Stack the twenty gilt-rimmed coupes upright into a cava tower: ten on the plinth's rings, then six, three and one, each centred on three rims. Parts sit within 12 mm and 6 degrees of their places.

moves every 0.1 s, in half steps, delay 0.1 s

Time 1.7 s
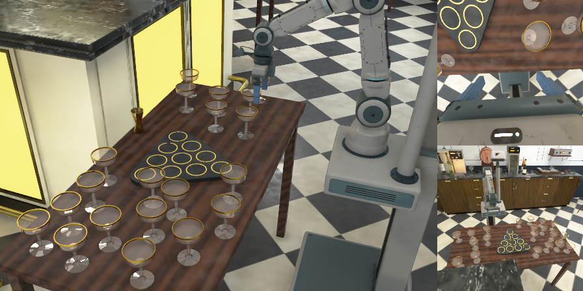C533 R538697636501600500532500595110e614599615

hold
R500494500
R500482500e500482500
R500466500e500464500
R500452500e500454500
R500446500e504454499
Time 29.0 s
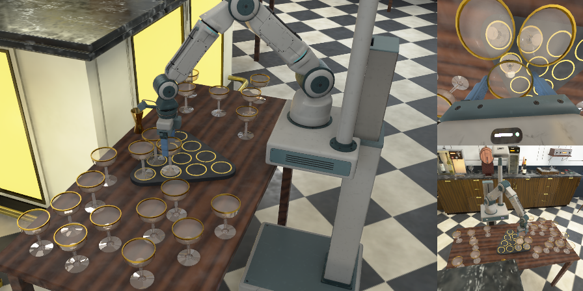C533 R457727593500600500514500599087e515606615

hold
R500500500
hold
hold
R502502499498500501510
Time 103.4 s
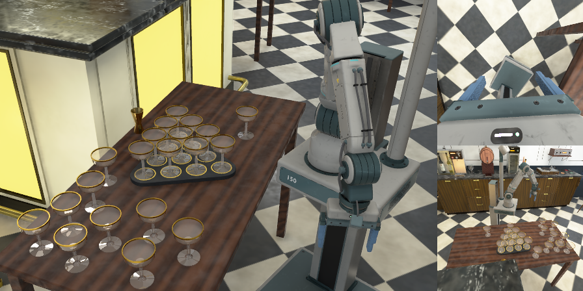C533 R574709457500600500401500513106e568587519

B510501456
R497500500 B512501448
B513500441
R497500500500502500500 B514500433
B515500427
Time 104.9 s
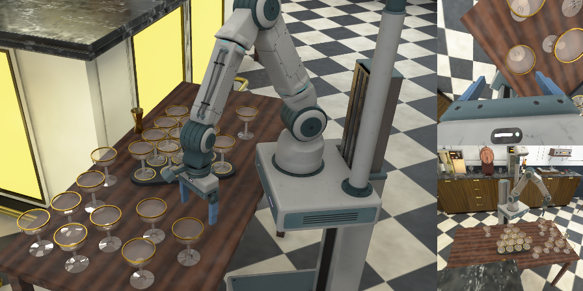C533 R481709495500600500439500579106e520587543

B518498419
B517499423
B516499428
B515499435
B513499442
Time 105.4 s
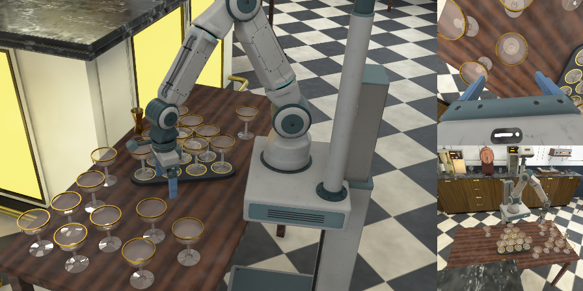C533 R460709522500600500462500592106e510587559

B511499450
B509499459
B507499468
R501500497 B506499477
B504499487
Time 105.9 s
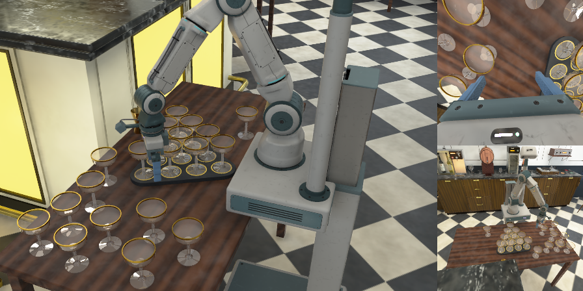C533 R452709539500600500475500597106e506587568

R501500497500498500500 B502500495
hold
hold
hold
hold
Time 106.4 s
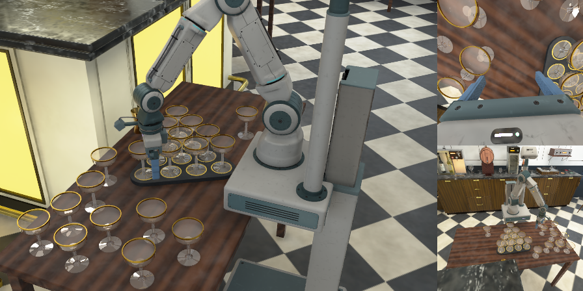C533 R451709540500600500475500597106e506587569

R495492504 B500500500
R487486511
R469490530500504500500
R450500548500508500500
R434510561500512500500
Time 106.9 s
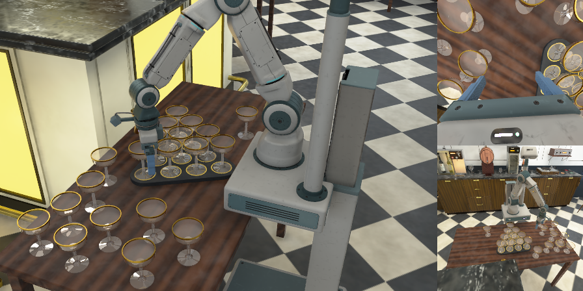C533 R445707545500600500478500598106e504588571

R426518568500516500500
R420522570500518500500
R420524570500518500500
R422526569500518500500
R422528569501520502500
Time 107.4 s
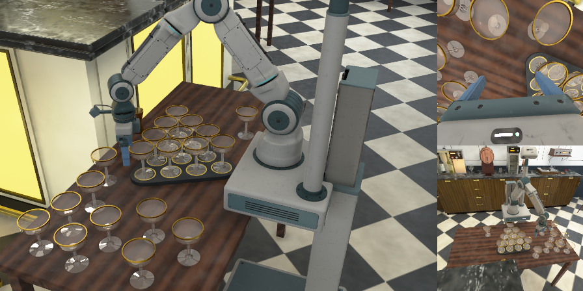C533 R424713563501600500493500600106e490598579

R423528571501520502500
R424530569501518502500
R432528561500514500500
R441526553500510500500
R459518538
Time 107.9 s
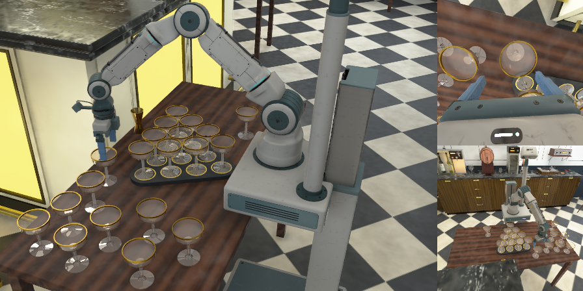C533 R407720579501600500507500600106e480610585

R477512522
R488506509
hold
hold
hold
R500510500
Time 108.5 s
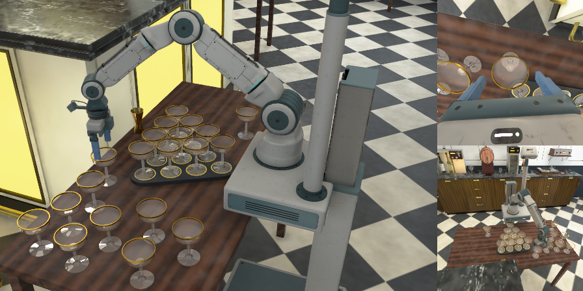C533 R402723583500600500509500600106e475615587

R500522500
R500536500
R498540501
R500534500e490518508
R500522500
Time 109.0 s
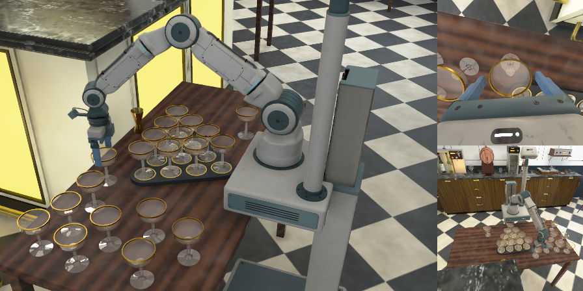C533 R402730583500600500508500600106e473619587

hold
R500502500
R500500500500500500477
R500500500
hold
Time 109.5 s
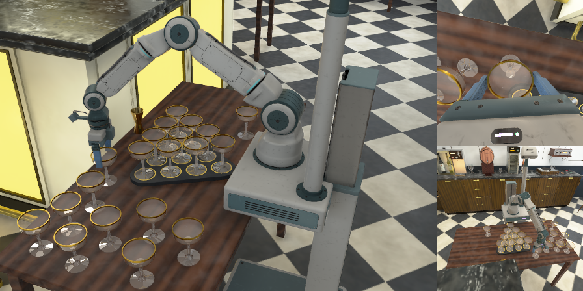C533 R402732583500600500509500600087e472620588

hold
R500498500
R500490500
R500478500
R501454504
R503432507
R508414514501502502500
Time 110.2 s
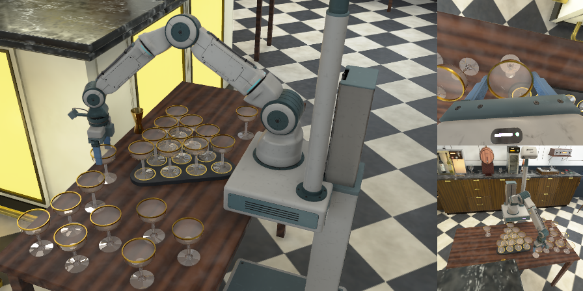C533 R402728584500600500509500600087e474618588

R513404523500504500500
R519400531500504500500
R524404534500504500500
R537412535500504500500
R555424530500504500500
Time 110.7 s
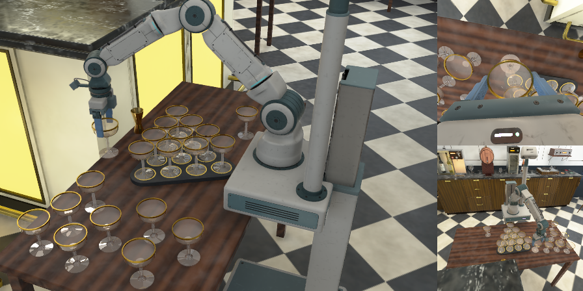C533 R405703590500600500511500599087e485606589

R575444526500504500500
R591466518
R599486512499504498500
R602500507
R592510504502504499500
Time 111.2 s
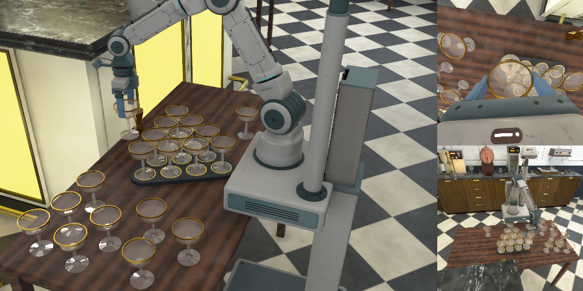C533 R429691596500600499515501599087e508589586

R578512501
R555512502
R531508503
R513504501
hold
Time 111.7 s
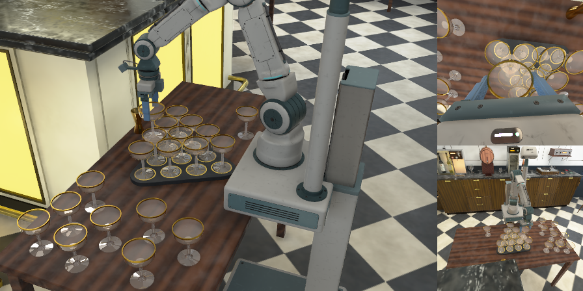C533 R444694597500600500516500599087e516585583

hold
hold
R500506500
R501514502
R499518503
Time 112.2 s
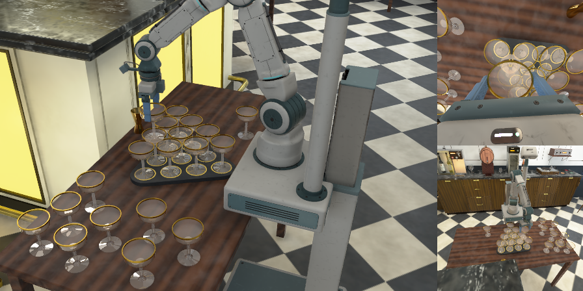C533 R444696597500600500516500599087e515586584

R499514503
R500510500
R500506500
hold
R501502502
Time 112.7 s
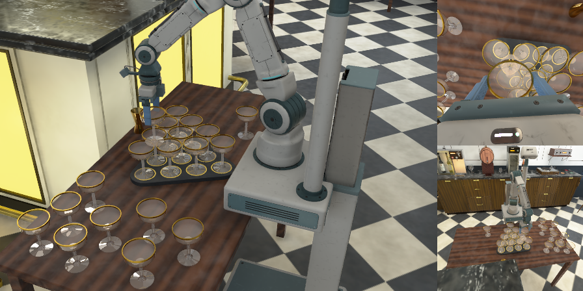C533 R444698597500600500516500599087e513586585

R501502502500500500500
hold
R500498500
hold
hold
hold
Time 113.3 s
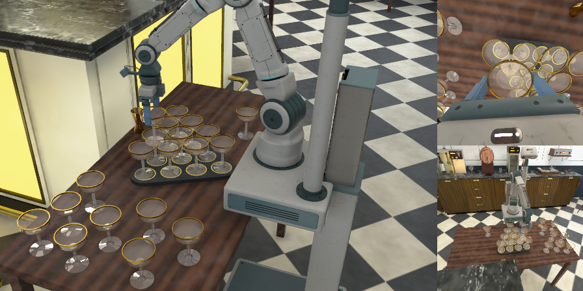C533 R444698597500600500516500599087e513586585

R500500500500500500510
hold
hold
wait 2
R500492500
R500480500
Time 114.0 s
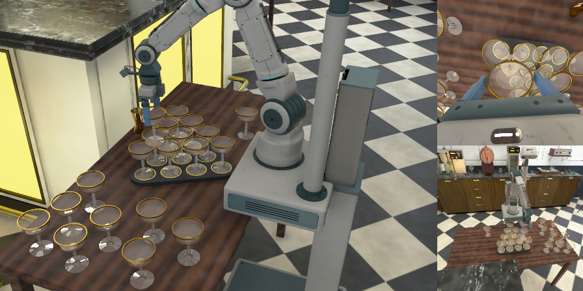C533 R444698597500600500516500599097e513586585

R500462500
R499448496500500500509
R483450483500498500500
R463464465500496500500
R442486446500492500500
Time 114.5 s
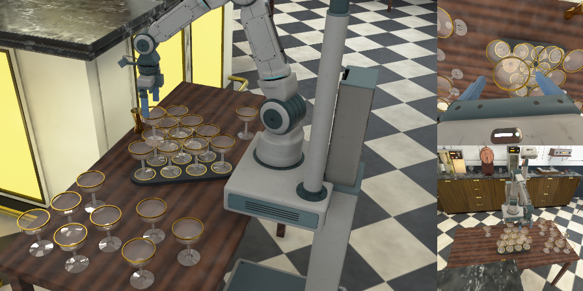C533 R443688596500600500516500599106e517584582

R427502430500486500500
R422518423500484500500
R425534424500482500500
R430548427500482500500
R435558429498484501500
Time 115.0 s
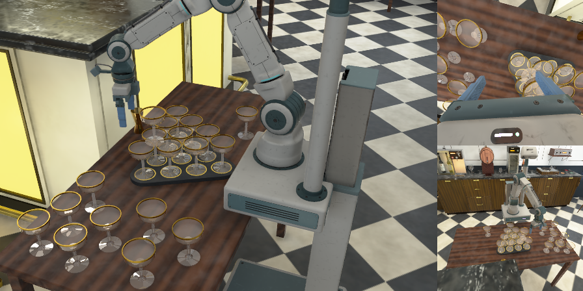C533 R424690578500600500504500600106e503591581

R441566431498484501500
R444570434500482500500
R444572434501482502500
R445574436501484502500
R450570440499486503500
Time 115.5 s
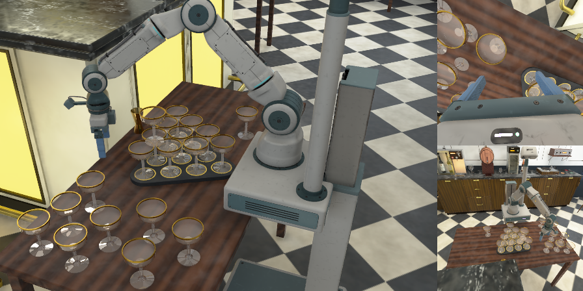C533 R407710558500600500486500599106e479608576

R458562448498490501500
R468546463500494500500
R480530478
R491514488
hold
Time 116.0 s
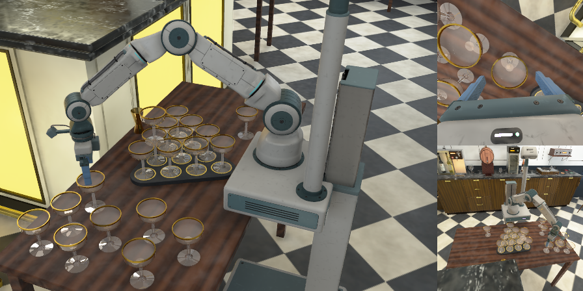C533 R398723547501600500480500598106e470619571

hold
hold
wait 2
R501498502
hold
hold
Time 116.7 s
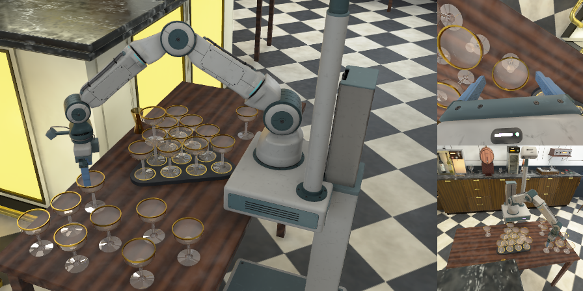C533 R398722548500600500480500598106e470618571

hold
R503512501
R504524500
R503536501
R503540501
R503534501
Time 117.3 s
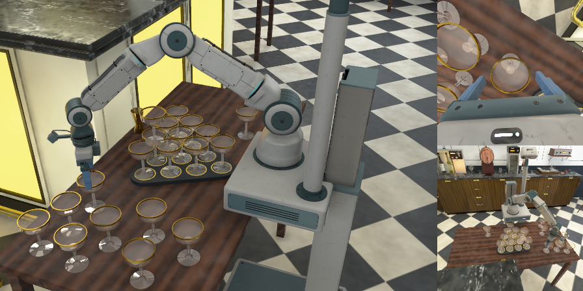C533 R399728548500600500480500598106e468621571

R500522500
R500510500e497508508
R500504500
hold
R500500500500500500477
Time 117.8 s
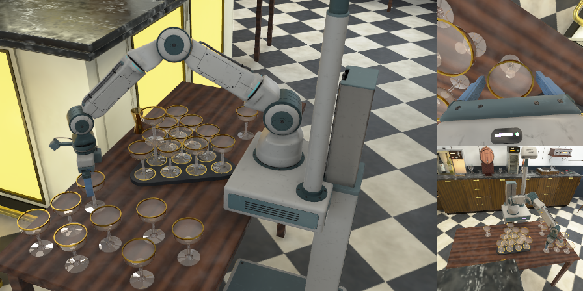C533 R399732548500600500480500598106e467623572

hold
hold
hold
R500498500
R500490500
R501476502
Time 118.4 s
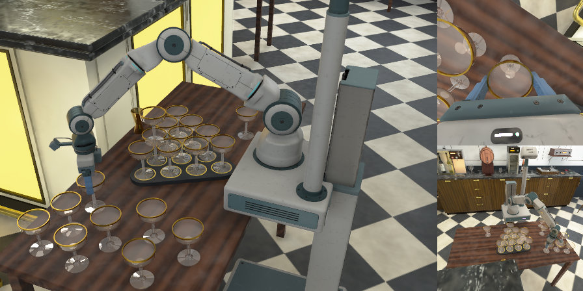C533 R399732548500600500480500598085e467623572

R502454510
R505438524
R507426545500498500500
R512424564500494500500
R516428578500494500500
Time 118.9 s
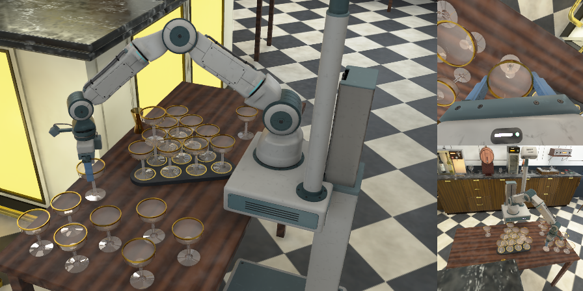C533 R400718554500600500479500598085e474614576

R518434583500494500500
R521438586500494500500
R522442588500492500500
R526446589500492500500
R529450590500492500500
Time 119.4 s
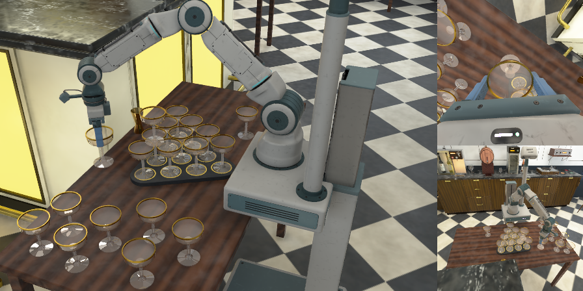C533 R404703575500600500473500596085e483606585

R533454590500494500500
R538456590500494500500
R546460589500492500500
R552466587500492500500
R557472585502494499500e552478529
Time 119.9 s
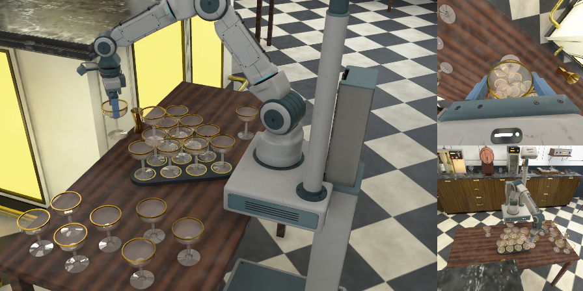C533 R414691598500600499467501594085e496599594

R565478582502494499500
R572484575500492500500
R581492565500492500500
R589504551500494500500
R593516534502494499500
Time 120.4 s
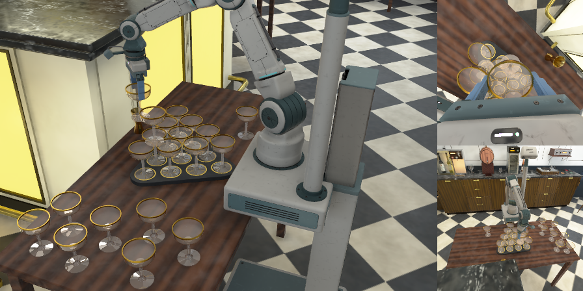C533 R432686619500600500460500592085e511592599

R584526512
R571530494
R546528486
R525518488
R510508494
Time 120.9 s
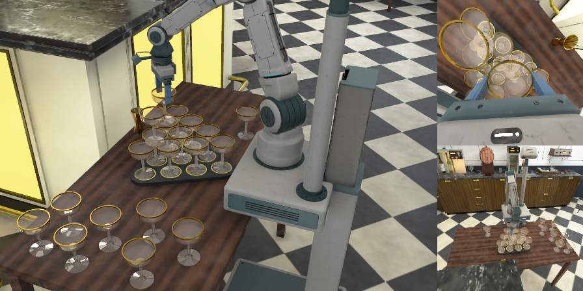C533 R452693621500600500458500591085e522587595

R504502499
hold
hold
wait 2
R498506494
R496516489
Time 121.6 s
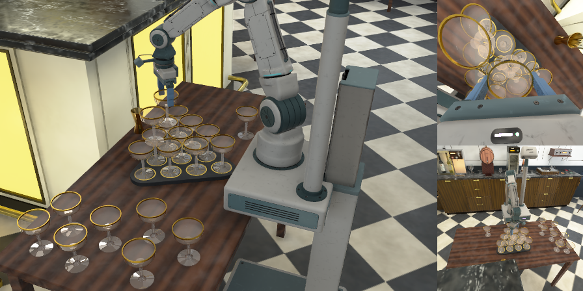C533 R453694621500600500458500591085e522586595

R496518489
R496516491
R499512496
R499508498
hold
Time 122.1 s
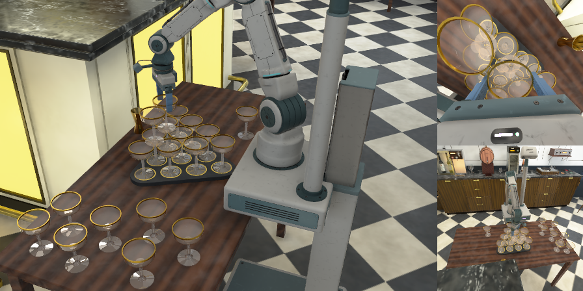C533 R452699619500600500458500591085e520588596

R502500499
hold
hold
R500502500500500500511
hold
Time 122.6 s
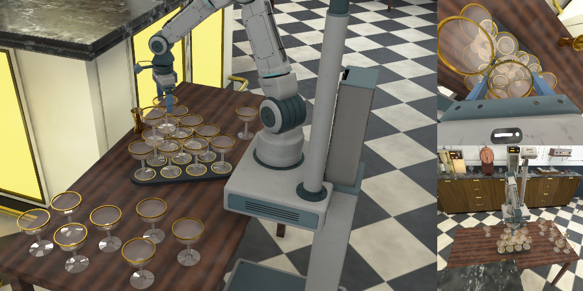C533 R452699619500600500458500591085e520588596

hold
hold
R500496500
R500488500
R500476500
R500460500
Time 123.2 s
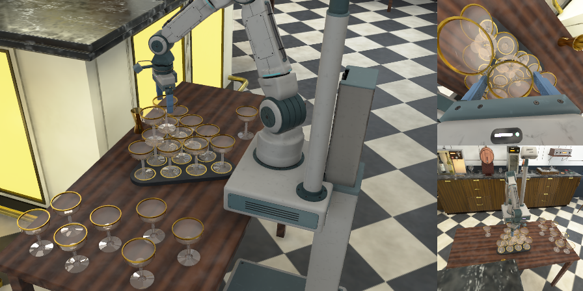C533 R452697619500600500458500591096e521587595

R505452502500500500510
R521464509
R538484519500504500500
R559506530500516500500
R573518538498526501500
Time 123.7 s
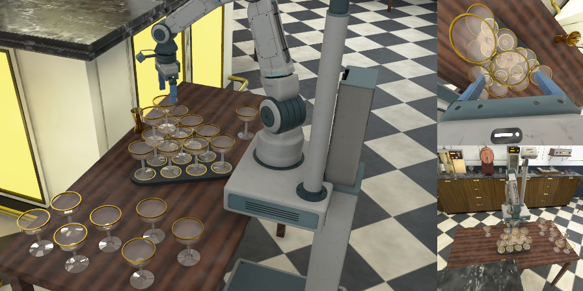C533 R456689621500600500459500591106e526584591

R577524543500534500500
R575528543500536500500
R573530542499538498500
R573532542499538498500
R571532543500538500500
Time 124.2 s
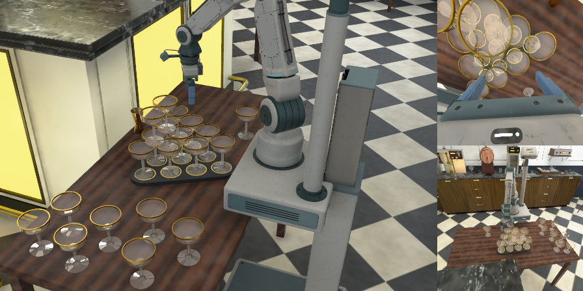C533 R476696631500600500488500599106e532583590

R571534543500538500500
R571534543500538500500
R571534545500538500500
R571534545502538499500
R571536543501538497500
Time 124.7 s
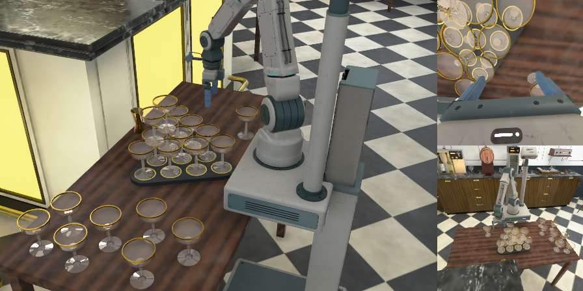C533 R497706644499600500526501596106e535584596

R569536544500538500500
R569536544500538500500e518514540
R571536543500538500500
R571538543500536500500
R568538542502528499500
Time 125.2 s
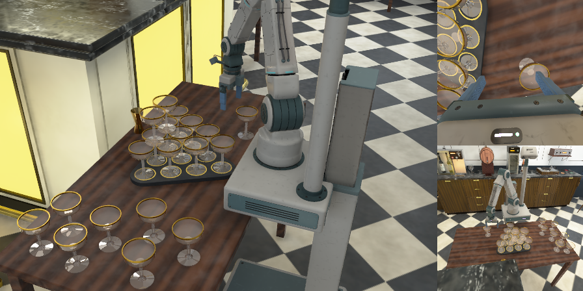C533 R516715655499600500558501581106e539588607

R563536540502518499500
R546526529500510500500
R529516519
R514506507
hold
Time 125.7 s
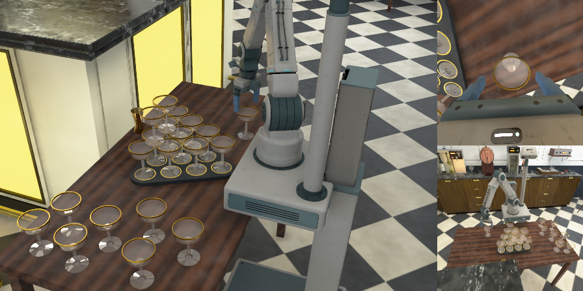C533 R528723663499600500568501574106e543592614

R500500500
hold
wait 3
R497500499
hold
hold
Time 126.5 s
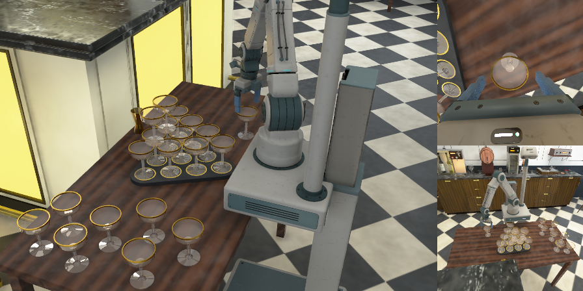C533 R528723663500600500568500574106e542592614

hold
R500510500
R498522501
R497534499
R500540500
R500534500
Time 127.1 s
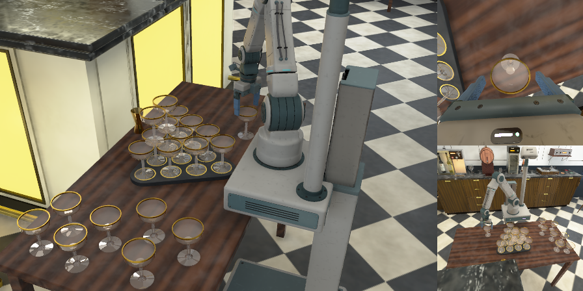C533 R527727663500600500568500574106e541594617

R500522500
hold
R499502498
hold
R500500500500500500477
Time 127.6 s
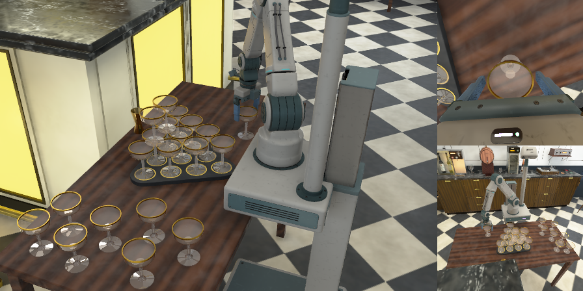C533 R528732663500600500568500574106e541597621

hold
R500500500
hold
R500494500
R500484500500500500496
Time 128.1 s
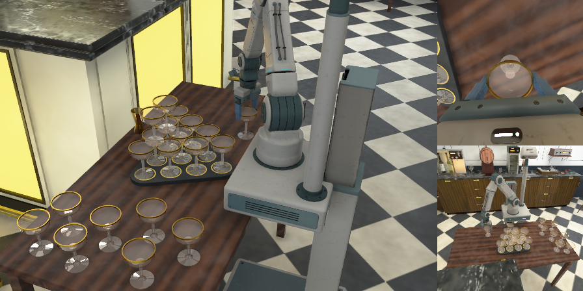C533 R528732663500600500568501574087e541597621

R496464495
R491442488
R480422476500498500500
R467412461500496500500
R456412449500494500500
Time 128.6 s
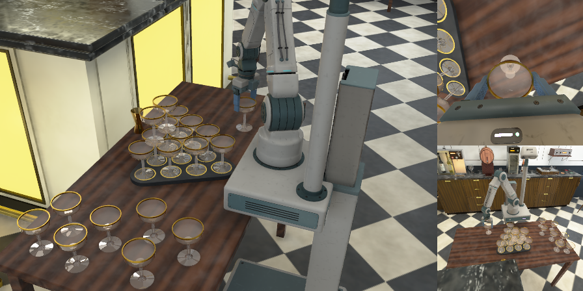C533 R523716658500600500567500575087e541588607

R451418442500494500500
R447426437500494500500
R443432432500494500500
R440440429500494500500
R436448426500494500500
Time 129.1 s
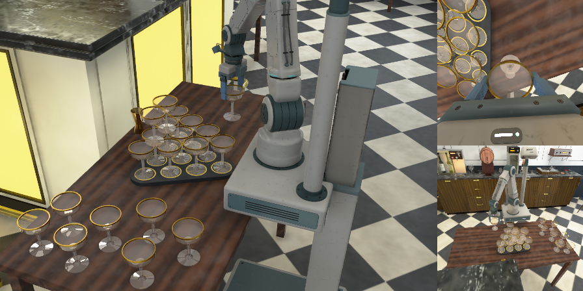C533 R509697641500600500562500578087e541580583

R433460423498494501500
R429472418498494501500
R426484417500494500500
R425492418500494500500
R423500421498494501500
